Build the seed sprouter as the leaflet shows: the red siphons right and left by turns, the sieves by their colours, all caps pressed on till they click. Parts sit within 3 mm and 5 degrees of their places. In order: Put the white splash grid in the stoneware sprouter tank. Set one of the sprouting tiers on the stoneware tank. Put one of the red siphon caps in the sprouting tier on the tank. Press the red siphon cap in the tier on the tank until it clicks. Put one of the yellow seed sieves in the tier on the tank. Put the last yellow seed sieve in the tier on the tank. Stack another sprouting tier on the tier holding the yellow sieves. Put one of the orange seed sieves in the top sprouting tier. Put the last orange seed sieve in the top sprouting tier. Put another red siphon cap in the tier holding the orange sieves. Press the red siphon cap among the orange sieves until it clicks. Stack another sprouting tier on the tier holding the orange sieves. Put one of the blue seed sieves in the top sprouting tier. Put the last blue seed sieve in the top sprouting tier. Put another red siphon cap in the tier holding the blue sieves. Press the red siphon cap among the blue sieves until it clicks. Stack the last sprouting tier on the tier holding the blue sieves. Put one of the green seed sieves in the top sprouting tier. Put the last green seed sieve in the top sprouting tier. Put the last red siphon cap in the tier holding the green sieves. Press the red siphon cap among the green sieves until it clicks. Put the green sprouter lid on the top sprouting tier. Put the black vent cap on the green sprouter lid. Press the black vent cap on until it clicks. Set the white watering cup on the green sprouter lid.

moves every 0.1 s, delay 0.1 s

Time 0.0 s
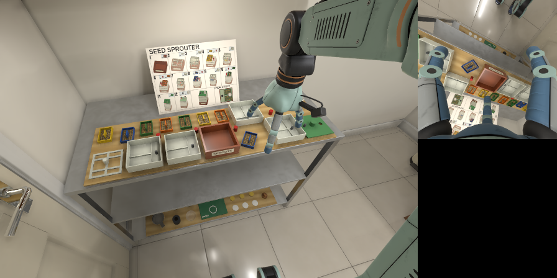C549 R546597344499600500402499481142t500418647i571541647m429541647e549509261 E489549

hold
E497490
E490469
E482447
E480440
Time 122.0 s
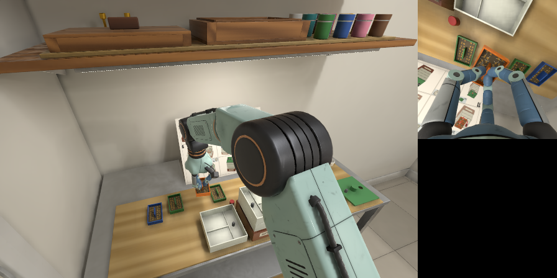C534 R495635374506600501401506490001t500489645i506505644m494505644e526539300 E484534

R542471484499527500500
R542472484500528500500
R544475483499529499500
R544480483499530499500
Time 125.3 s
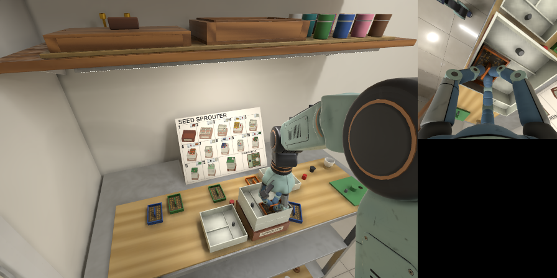C534 R555634350502600494471507595009t500485646i509507644m491507645e549522283 E484534

Rt500499500i504501501m496501501
Rt500499500i504501501m496501501
R500500501i503501501m497501501
Rt500499501i502501501m498501501
R500500501
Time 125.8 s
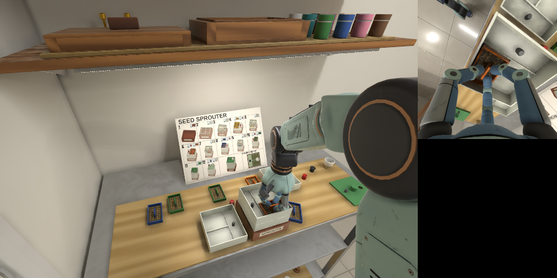C534 R555634350502600494471507595014t500484646i513508645m487508646e549522283 E484534

R500500501
R500500501m499500500
hold
hold
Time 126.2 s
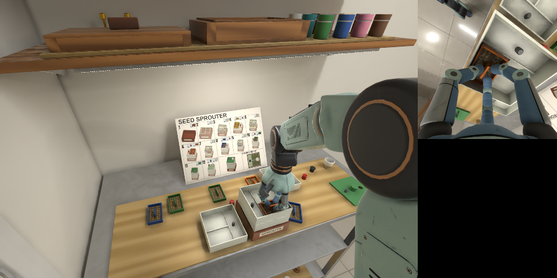C534 R555634351502600494471507595016t500484647i514508646m486508646e549522283 E484534

R500493500
R500485500
R500477501500502501500
R500471504501505500500t500497499i503501500m498501500
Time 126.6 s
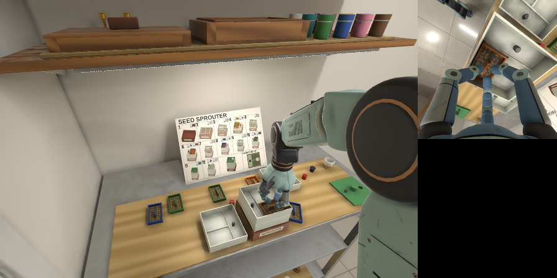C534 R555630351502600494471507595017t500484647i514508646m486508646e549521282 E484534

R499470515501515500500
R498474527501526500500t500498500
R499484533501532500500
R498493535501534500500
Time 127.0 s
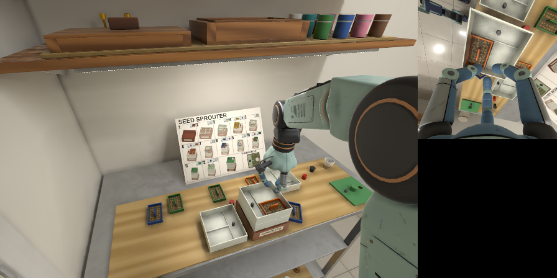C534 R554618359501600495498505600021t500481646i516509646m484509646e549521281 E484534

R498504534501534500500
R498512534501534501500
R498519535501534501500
R498525535501534501500
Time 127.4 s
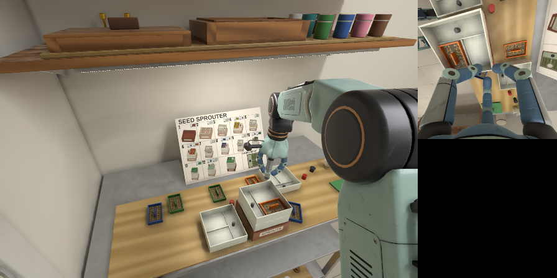C534 R553620374498600496548505587022t500481647i517509646m484509646e550528293 E484534

R498529534501534500500
R498532534501534501500
R498531532501532501500
R499528528500528501500
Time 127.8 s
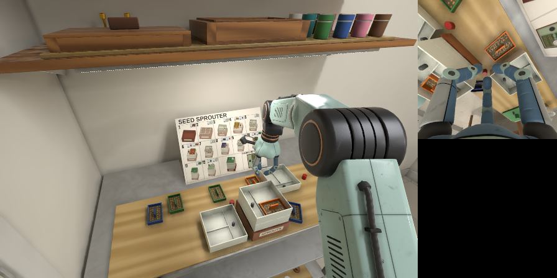C534 R552633389495600497585506553022t500481647i517509646m484509646e551540307 E484534

R499520520500520501500
R499512512501512500500
R500505505501506500500
R500502501
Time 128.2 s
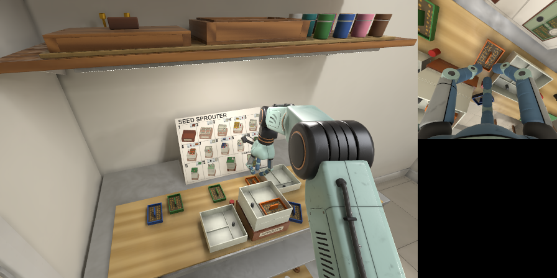C534 R552640397494600498596506529022t500481647i517509646m484509646e552550315 E484534

hold
hold
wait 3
R500506501500499500500
R500513501
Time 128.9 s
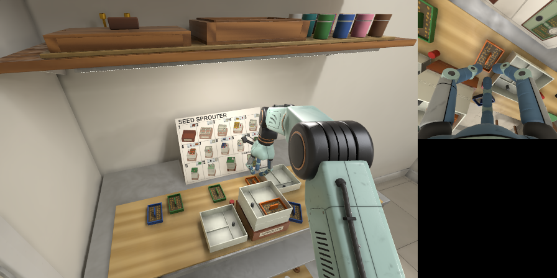C534 R552640397494600499596507528022t500481647i517509646m484509646e552550315 E484534

R501521501500499499500
R501527501500499499500
R500526501
R500519500
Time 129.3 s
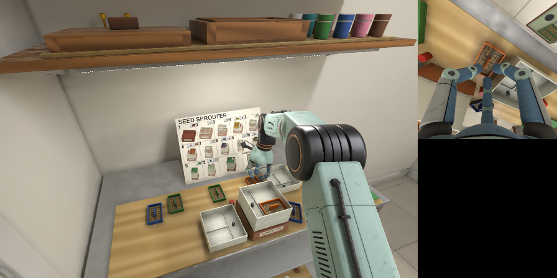C534 R552649397494600498595506530022t500481647i517509646m484509646e552554318 E484534

R500514500
R500510500
R500506500
hold
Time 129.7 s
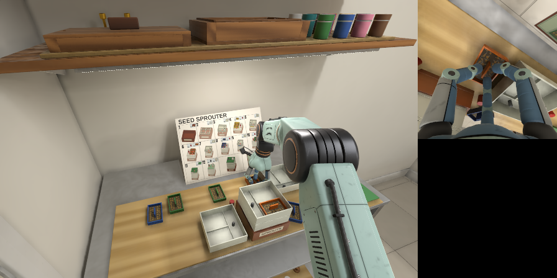C534 R552656397495600498595506530022t500481647i517509646m484509646e552557320 E484534

hold
Rt500505500i496498500m504498500
hold
Rt500505500m504498500
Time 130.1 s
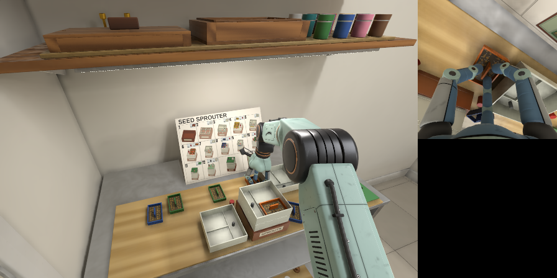C534 R552656397495600498595506530018t500484647i515509646m485509647e552557320 E484534

Rt500505500i496498500m504497500
Ri496498500m504498500
Rm503498500
Rt500503498i497498498m504498497
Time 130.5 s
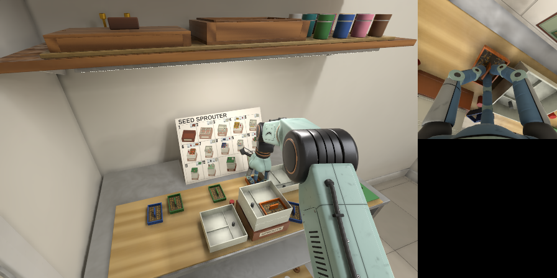C534 R552656397495600498595506530009t500488647i512507647m489506647e552557320 E484534

Rt500507496i493495495m508495495
Rt500510494i490493493m511493493
Rm509493494
R500499500t500510495i491494495m509493494
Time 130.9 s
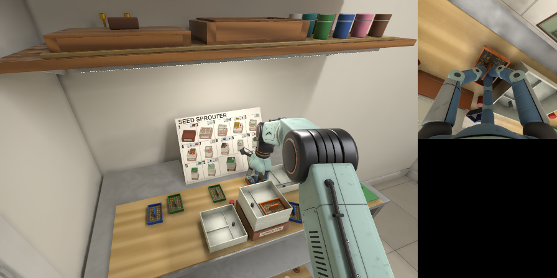C534 R552656397495600498595506530002t500490646i507505644m494505645e552557320 E484534

R500493500
R500486500i492494495
R500475500
R500467500
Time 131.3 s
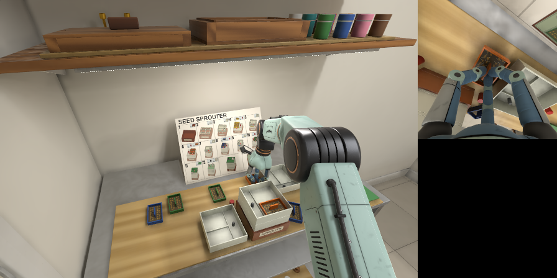C534 R552652397495600498595506530002t500490646i507505644m494505644e552556319 E484534

R500470500
R500480500
R500490500
hold
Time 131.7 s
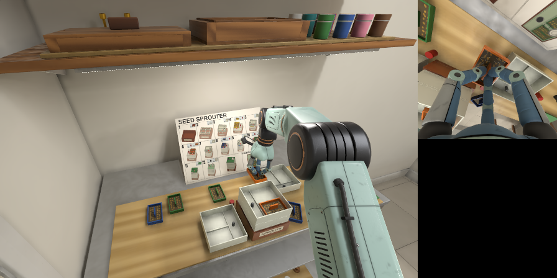C534 R552642397494600499595506530002t500490646i507505644m494505644e552551316 E484534

R500499500
hold
R500499500
R500495500
R500487499500501500500
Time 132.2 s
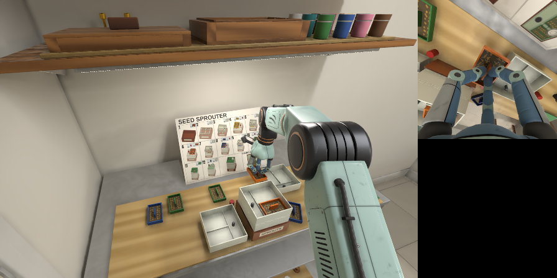C534 R552640397494600498595506530002t500490646i507505644m494505644e552551316 E484534

R500475495500506500500
R500465491500512501500
R499464484500521501500
R499469479501528501500
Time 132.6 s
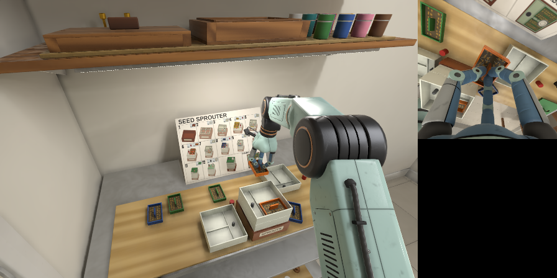C534 R552629395494600500598506517002t500490646i507505644m494505644e552546312 E484534

R499478476501532501500
R499488476500533501500
R499496476500533501500
R498499477500532501500
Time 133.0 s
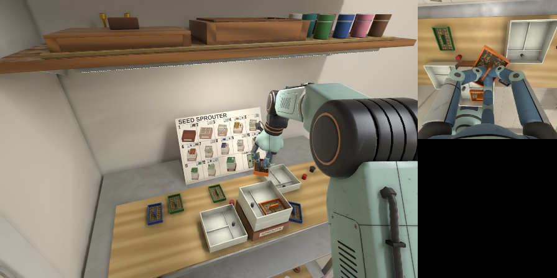C534 R552621385493600504595508470002t500490646i507505644m494505644e551534300 E484534

R498500476500532501500
R499501476500532501500
R499502476500532501500
R498502477500532501500
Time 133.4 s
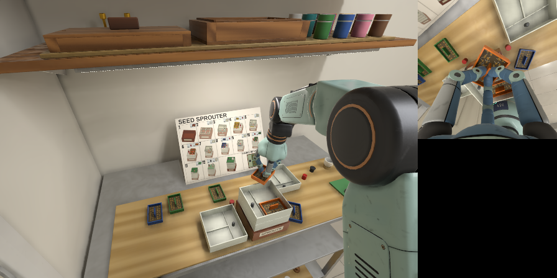C534 R551621374494600507570509429002t500490646i507505644m494505644e550527290 E484534

R498501478500530501500
R499501481499526501500
R499501487499518500500
R500500492499511500500
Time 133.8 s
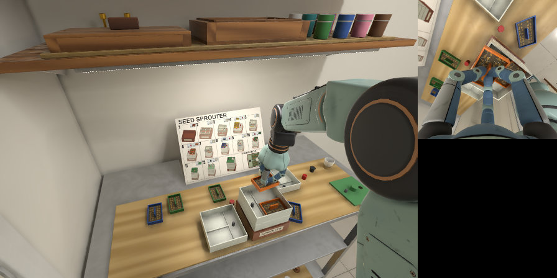C534 R550622366496600509535510407002t500490646i507505644m494505644e549522282 E484534

R500500496500505500500
R500500499500502500500
hold
hold
